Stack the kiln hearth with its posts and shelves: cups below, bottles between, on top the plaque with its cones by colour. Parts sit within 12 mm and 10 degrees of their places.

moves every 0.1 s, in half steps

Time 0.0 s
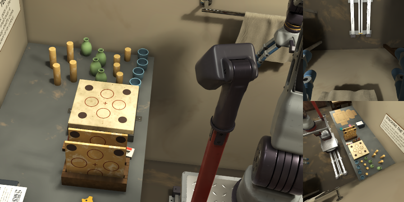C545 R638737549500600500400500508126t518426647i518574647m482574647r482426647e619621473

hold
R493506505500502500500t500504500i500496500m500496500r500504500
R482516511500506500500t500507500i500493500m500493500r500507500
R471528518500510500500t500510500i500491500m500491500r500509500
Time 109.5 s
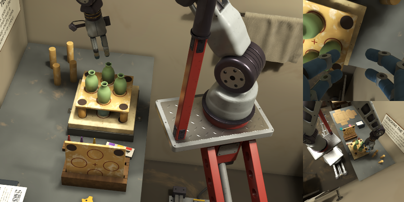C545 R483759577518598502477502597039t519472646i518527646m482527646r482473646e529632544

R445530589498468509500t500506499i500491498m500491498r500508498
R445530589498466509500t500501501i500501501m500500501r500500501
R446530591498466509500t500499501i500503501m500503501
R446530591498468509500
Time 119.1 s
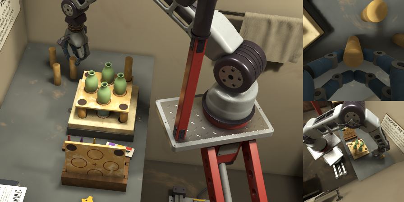C545 R457790600500600500422500562022t519481646i518519646m482506642r482494641e513662562

R508394490t500511497i500484495m500499500r500501500
R515394481t500509497i500487496m500502501r500499501
R524400463t500507498i500490497m500504502r500496502
R535410449t500505498i500492498m500506502r500494502
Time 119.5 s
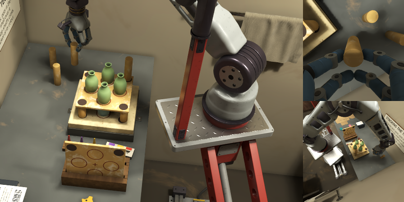C545 R460769596500600500422500562023t519481647i518520646m482508643r482492643e521646556

R547430432t500504499i500494498m500506502r500493502
R553448421t500503499i500495499m500506502r500494502
R555470421
R552486427t500505498i500493498m500501500r500500501
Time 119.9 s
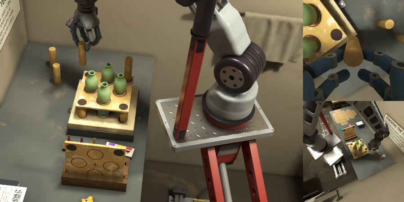C545 R469758583500600500422499562024t519480647i518520647m482514645r482486645e531632545

R535508449t500506498i500491497m500498499r500502499
R519518470t500507498i500490497m500496499r500504499
R506516489
R504506497i500490497
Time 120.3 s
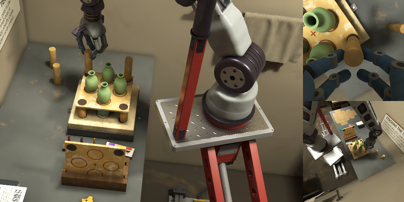C545 R475760574500600500422500562023t519481647i518520647m482512644r482488644e532629542

Rt500506498i500491497m500501500r500499500
Rt500504499i500493498m500502501r500498501
Rt500503499i500495498m500504501r500496501
R500504500i500496499m500504501r500496501
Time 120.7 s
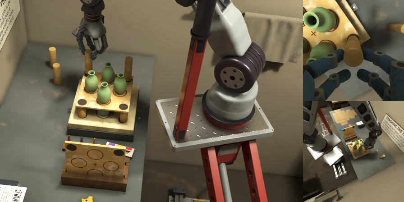C545 R475760574500600500422500562024t519480647i518520647m482514645r482487645e532629542

R500510498t500503499m500504501r500496501
R500514498i500495498m500501500r500499500
R502514500m500499500r500501500
Rt500501500i500498500
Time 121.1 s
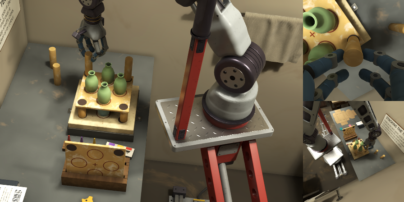C545 R475762574500600500422500562024t519480647i518520646m482516646r482484646e531630543

R500502500t500499500i500501500m500499500r500501500
R500498500500502500500m500501500r500499500
R500500500t500499500i500501500m500502500r500498500
R500500500t500499500i500501500m500503500r500497500
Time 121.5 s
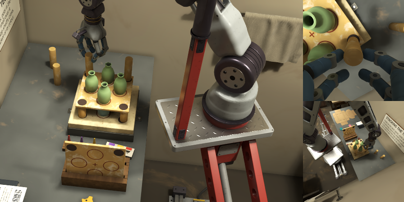C545 R476763574500600500422500563027t519479647i518522647m482516645r482485646e531630543

Rt500497500i500503500m500504500r500496500
Rt500495500i500505500m500507501r500492501
Ri500504500m500507501
Ri500502500r500494501
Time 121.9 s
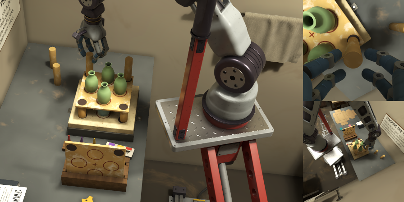C545 R475763574500600500422500563035t519474647i518526647m482522646r482478646e531630543

R500498500t500500499m500503500
R500482500m500502500
R498464500
R493446507
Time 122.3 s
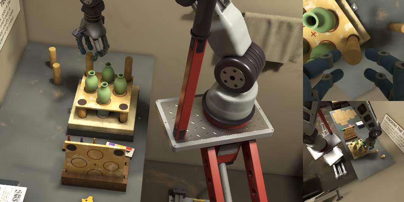C545 R475760574500600500422500563036t519474646i518526647m482525646r482475647e533629542

R483444517t500499500i500501500m500502500r500498500
R466464537
R449496554m500501500
R437528566
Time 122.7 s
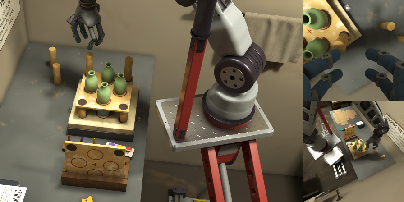C545 R471752579500600500422500563037t519473646i518527647m482527646r482473647e532630544

R432546571
R432558571
R432560571
R432562571500498502500
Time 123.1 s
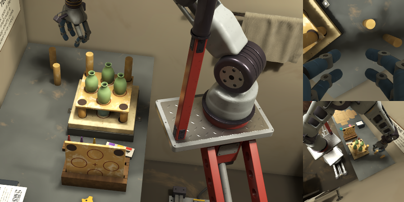C545 R455762595501600499422501563038t519473646i518527647m482527646r482473647e520646554

R432562571
R433562569
R435564567
R441568564
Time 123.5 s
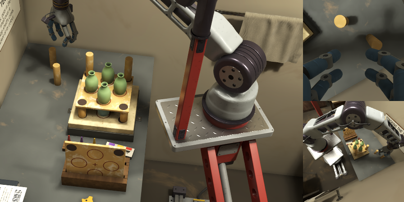C545 R443774608500600499422501562038t519473646i518527647m482527646r482473647e511668563

R447570556
R463560539
R478546522
R492524510
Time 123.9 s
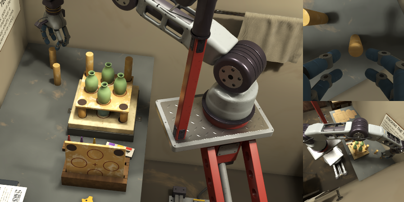C545 R434787618500600499422500562038t519473646i518527647m482527646r482473647e506690568

R496510503502500500500
hold
hold
R502514502
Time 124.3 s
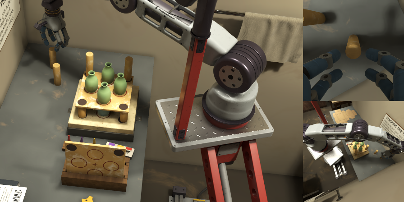C545 R433789618500600500422500562038t519473646i518527647m482527646r482473647e505691568

R503530504t500501500i500498500m500499500r500502500
R503542504t500504500i500494500m500495500r500505500
R500538502r500505500
R498522500t500504500i500494500m500495500r500505500
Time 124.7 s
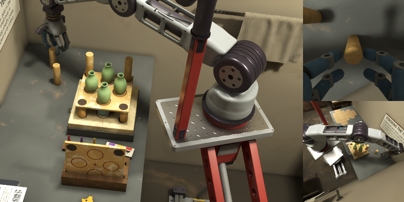C545 R434796619500600500422500562030t519476646i518523647m482524646r482476647e505696569

Rt500504500i500496500m500495500r500505500
R500500500t500504500
Rt500503499i500494498m500495499r500505498
R500498500t500508497i500485494m500488495r500513495
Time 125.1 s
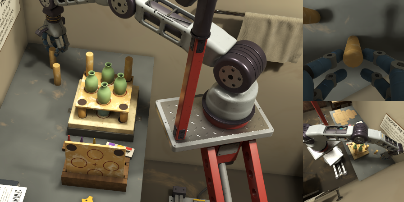C545 R433797619500600500422500562025t519479647i518520647m482519646r482481647e505697569

R500482500t500514495i500477490m500481492r500520492
R502458498t500515494i500477490m500483492r500517492
R504424491t500517494i500477491m500489496r500511496
R509404482t500515495i500479492m500493498r500507498
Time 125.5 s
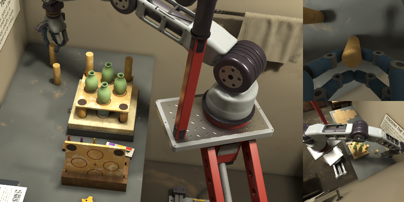C545 R434789618500600500422500562022t519480646i518518646m482506641r482495641e506690568

R517396462t500514496i500481493m500495499r500505499
R528404444t500511496i500483494m500498499r500502499
R539420422t500508497i500487496m500501500r500499500
R545440410498500500500t500506498i500490498m500504502r500496502
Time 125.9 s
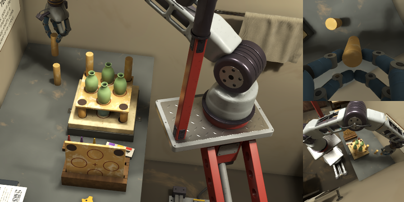C545 R439770608500600501422500562022t519480647i518518647m482507642r482494642e510666561

R549458400t500505498i500492498m500506502r500494502
R550466397t500504499i500494498m500506502r500494502
R552470395t500503499i500494498m500506502r500494502
R552470397i500495498
